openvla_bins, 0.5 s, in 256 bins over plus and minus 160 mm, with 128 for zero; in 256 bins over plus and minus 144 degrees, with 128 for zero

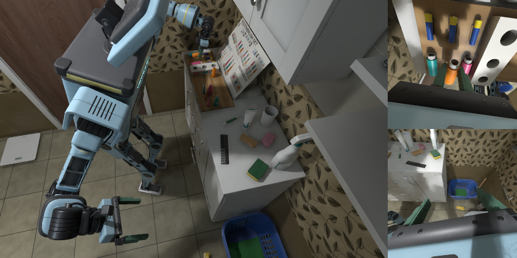R -172 285 671, 77 20 61, 35 65 -67, 110. L 38 -504 1408, -23 56 80, 9 83 -55, 27. Base. Camera 974, 1 -55 -84

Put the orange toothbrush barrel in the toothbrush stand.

128 128 128 128 128 128 255 153 129 100 126 157 132 0 128 128 128
